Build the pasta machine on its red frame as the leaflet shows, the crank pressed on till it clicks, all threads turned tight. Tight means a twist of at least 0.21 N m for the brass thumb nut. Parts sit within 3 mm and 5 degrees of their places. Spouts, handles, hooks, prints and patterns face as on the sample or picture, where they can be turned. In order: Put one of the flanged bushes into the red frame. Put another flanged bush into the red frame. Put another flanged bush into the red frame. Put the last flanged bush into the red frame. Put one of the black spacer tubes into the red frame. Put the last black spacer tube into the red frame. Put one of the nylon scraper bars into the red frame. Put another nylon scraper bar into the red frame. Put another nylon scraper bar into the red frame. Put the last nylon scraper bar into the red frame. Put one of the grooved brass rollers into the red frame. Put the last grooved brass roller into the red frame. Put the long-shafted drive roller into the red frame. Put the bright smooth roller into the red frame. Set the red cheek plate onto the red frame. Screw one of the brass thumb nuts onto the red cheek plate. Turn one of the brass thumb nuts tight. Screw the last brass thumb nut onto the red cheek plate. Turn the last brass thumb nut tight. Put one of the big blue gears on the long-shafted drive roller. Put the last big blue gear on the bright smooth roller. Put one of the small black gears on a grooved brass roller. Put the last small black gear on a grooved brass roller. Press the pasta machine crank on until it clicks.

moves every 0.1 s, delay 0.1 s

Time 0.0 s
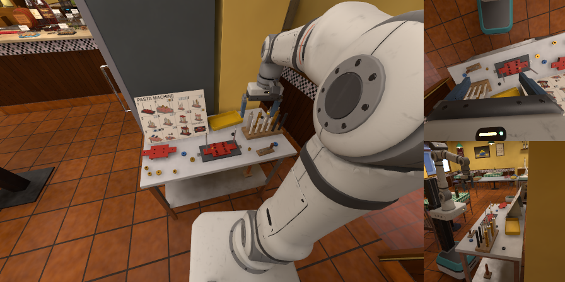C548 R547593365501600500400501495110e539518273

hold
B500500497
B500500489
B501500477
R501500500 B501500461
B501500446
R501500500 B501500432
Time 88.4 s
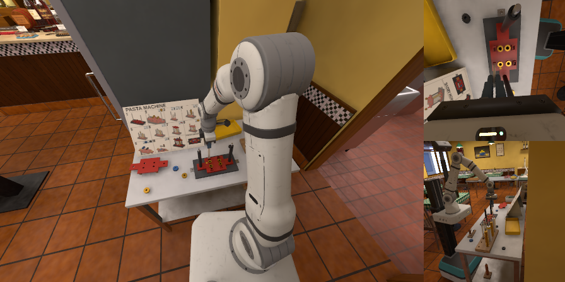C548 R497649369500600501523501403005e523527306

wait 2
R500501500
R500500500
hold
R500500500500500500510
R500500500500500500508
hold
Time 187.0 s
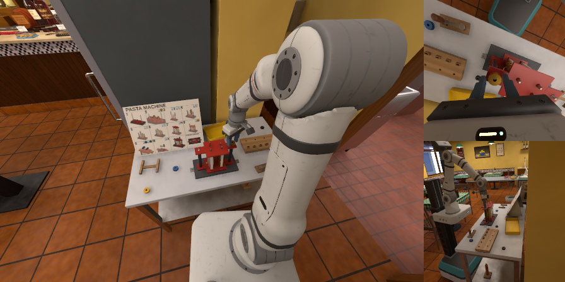C548 R527638366500600501437501423038e535521293

R500500500500443500500
R500500500500443500500
R500500500500443500500
R500500500500443500500
R500500500500443500500
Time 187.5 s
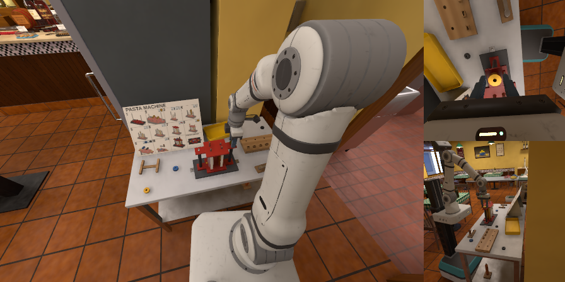C548 R527638366500600500530500405038e535521294

R500500500500443500500
R500499500500442500500
R500499500500442500500
R500500499500446500483
R500500499500464500500
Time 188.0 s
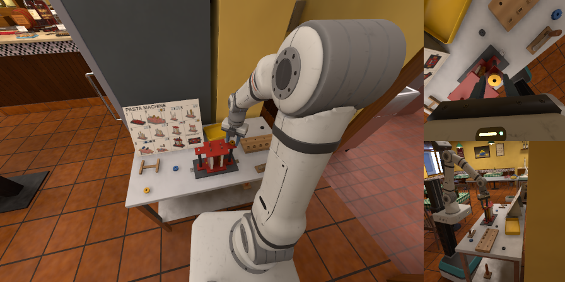C548 R527638366501600500596499472038e535521294

R500500500500483500500
R500500500500495501500
hold
hold
R500500500500500500492
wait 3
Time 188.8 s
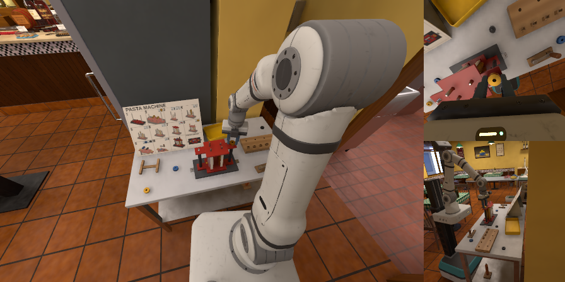C548 R527638366500600500599500488029e535521294

R500500500500511500500
R500500500500524500500
R500500500500540500500
R500500500500550500500
R500500500500556500500
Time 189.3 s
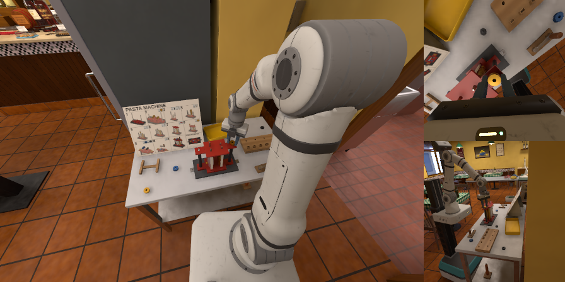C548 R527638366500600500582500443029e535521293

R500500500500557500500
R500500500500557500500
R500500501500557500500
R500500501500557500500
R500500501500558500500
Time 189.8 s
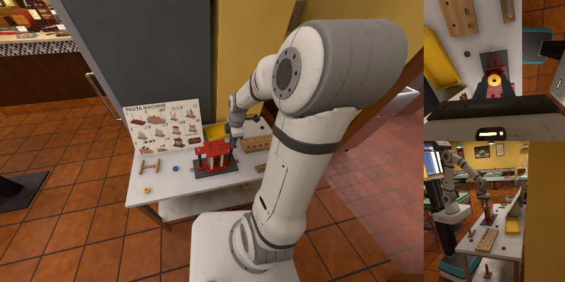C548 R527638366500600501507501400029e535521294

R500500501500558500500
R500500501500557500500
R500500501500557500500
R500500501500557500500
R500500501500558500500
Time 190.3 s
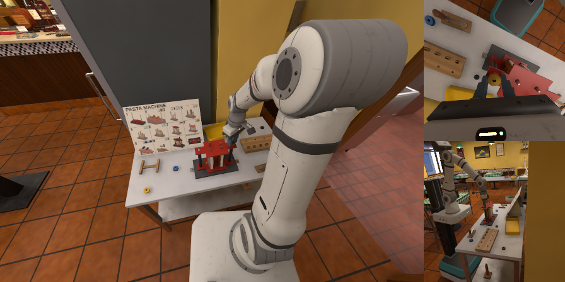C548 R527638366501600501414501448029e535521293

R500500501500558500500
R500500501500557500500
R501500501500557500500
R501500501500557500500
R501500501500558500500
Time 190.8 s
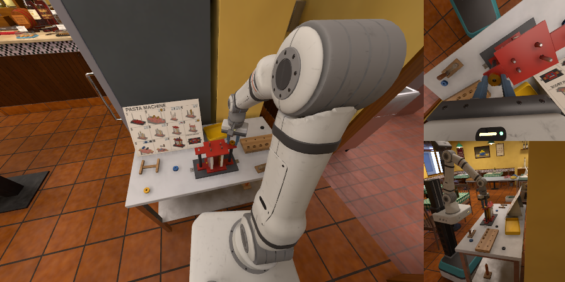C548 R527638366501600500406501535029e535521294

R501500501500558500500
R501500501500557500500
R501500501500557500500
R501500501500557500500
R501500501500558500500
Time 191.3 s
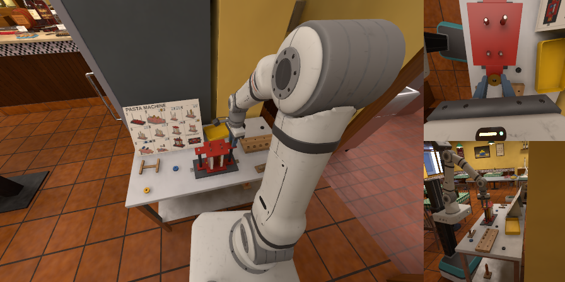C548 R527638366500600500488500599029e535521294

R501500501500558499500
R501500501500557499500
R501500501500557500500
R501500501500557500500
R501500500500554500510
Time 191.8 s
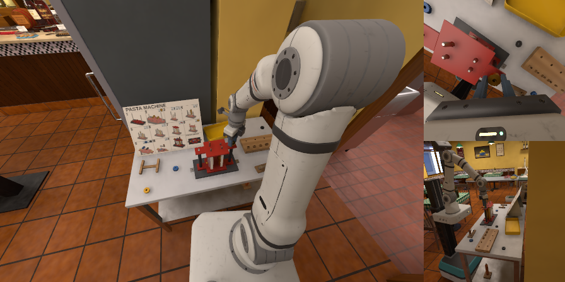C548 R527638366500600500577500564028e535521294

R501500500500537500500
R501500500500518500500
hold
hold
hold
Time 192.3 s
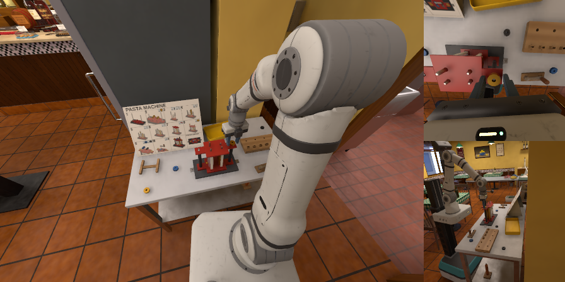C548 R527638366500600500594500535038e535521294

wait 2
R500500500500489500500
R500500500500476500500
R500500500500461500500
R500499500500451500500
R500499500500445500500
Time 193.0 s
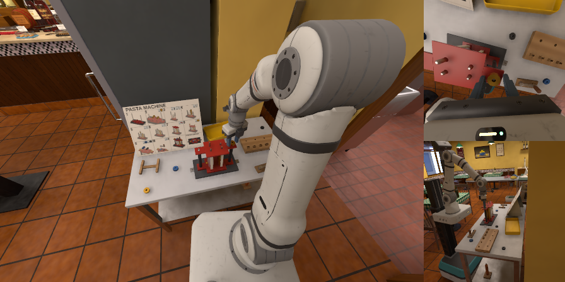C548 R527638366500600500574500568038e535521294

R500500500500443500500
R500500500500442500500
R500500500500442500500
R500500500500443500500
R500500500500443500500
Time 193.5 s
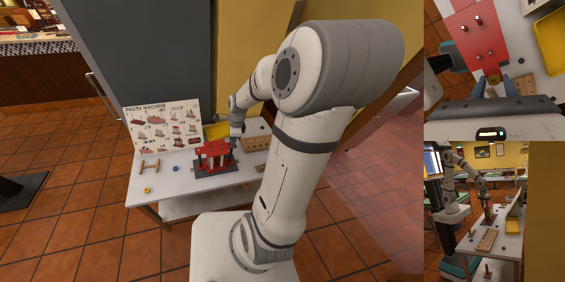C548 R527638366501600500484500599038e535521294

R500500500500443500500
R500499500500443500500
R500499500500443500500
R500500500500443500500
R500500500500442500500
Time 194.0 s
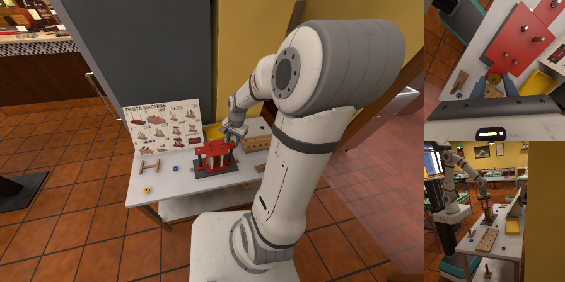C548 R527638366501600501409500540038e535521294

R500500500500442500500
R500500500500443500500
R500500500500443500500
R500500499500443500500
R500500499500443500500
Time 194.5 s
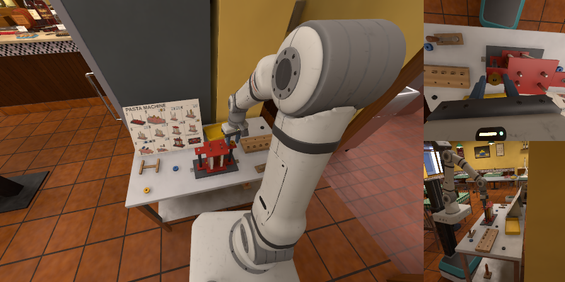C548 R527638366500600501416501445038e535521294

R500500500500443500500
R500500500500443500500
R500500500500443500500
R500499500500442500500
R500499500500442500500
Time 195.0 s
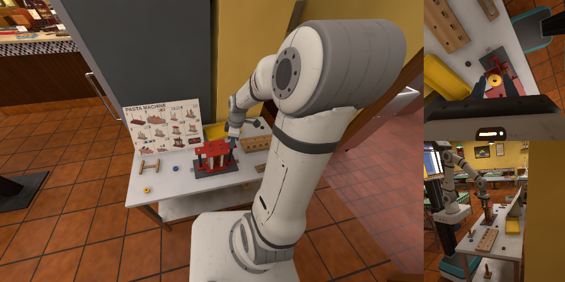C548 R527638366500600501500501400038e535521294

R500500500500443500500
R500500500500443500500
R500500500500443500500
R500500500501443500500
R500500500501446500482
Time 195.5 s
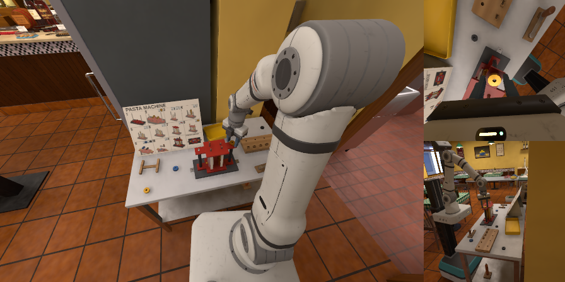C548 R527638366500600500578500438038e535521294

R500499500500463500500
R500499500500482500500
R500500500
hold
hold
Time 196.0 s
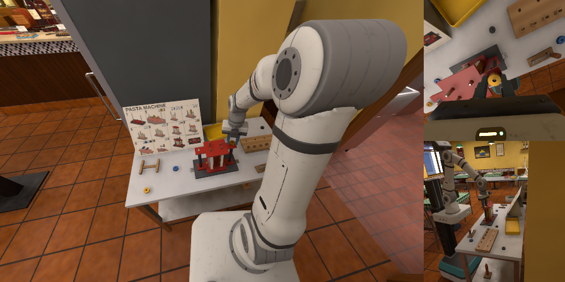C548 R527638366500600501599500487029e535521294

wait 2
R500500500500511500500
R500500500500524500500
R500500500500539500500
R500500500500550500500
R500500500500556500500
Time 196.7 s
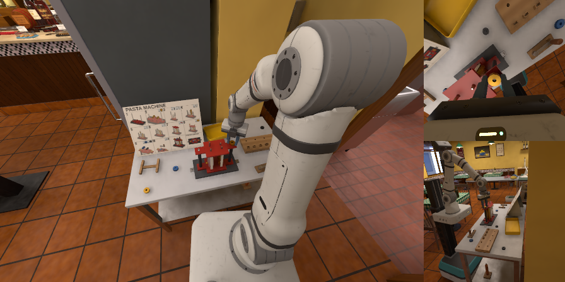C548 R527638366501600501587500451029e535521294

R500500500500557500500
R500500500500557500500
R500500500500557500500
R500500500500557500500
R500500501500557500500
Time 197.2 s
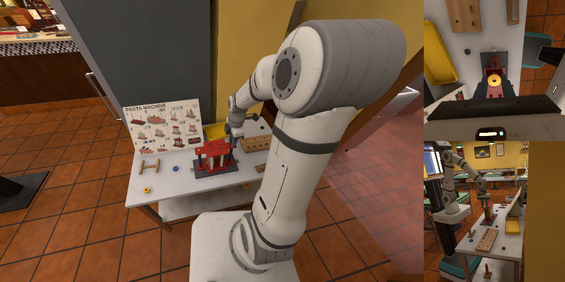C548 R527638366501600501507501400029e535521294

R500500501500558500500
R500500501500558500500
R500500501500557500500
R500500501500557500500
R500500501500557500500
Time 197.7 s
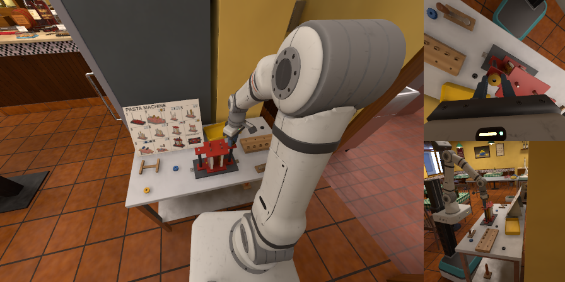C548 R527638366501600500420501440029e535521294

R500500501500558500500
R500500502500558500500
R500500502500557500500
R501500502501557500500
R501500502501557500500
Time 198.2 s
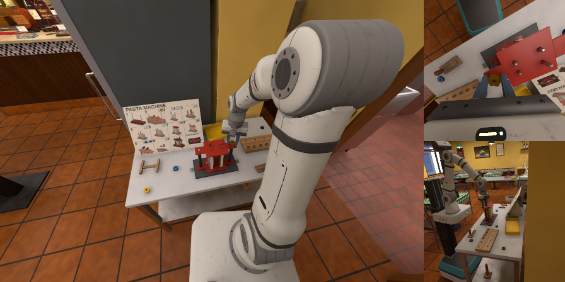C548 R527638366500600500403500525029e535521294

R501501501500557500500
R501501501500557500500
R501501501500558499500
R501501501500558499500
R501501501500557499500
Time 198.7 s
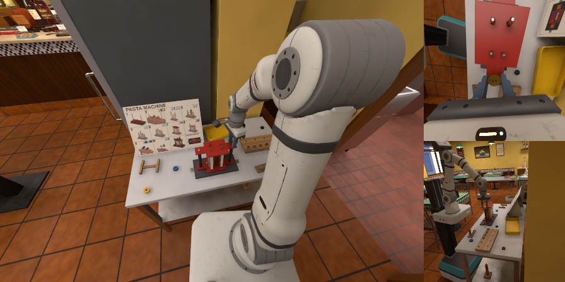C548 R527638366500600500468500595029e535521294

R501501501500557500500
R501501501500557500500
R501501500500557500500
R501501500500557500500
R501501500500554500510
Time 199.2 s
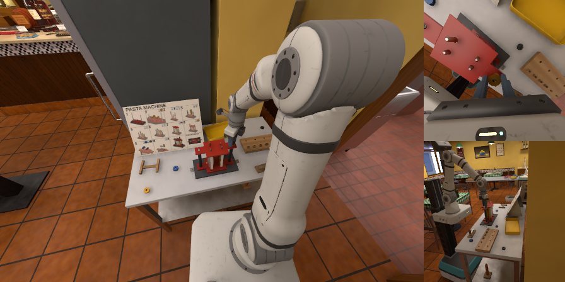C548 R527638366500600501569500572029e535521294

R501501500500537500509
R501500500500518500500
hold
hold
hold
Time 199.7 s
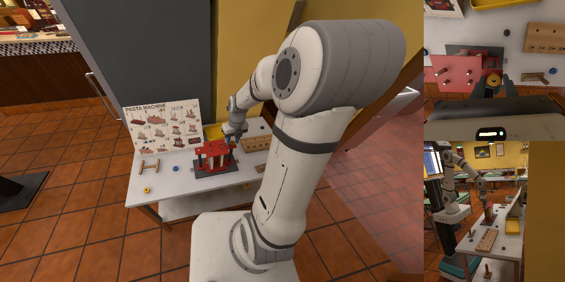C548 R527638366500600501594500535038e535521294

hold
hold
R500500500500489500500
R500500500500476500500
R500500500500461500500
R500500500500450500500
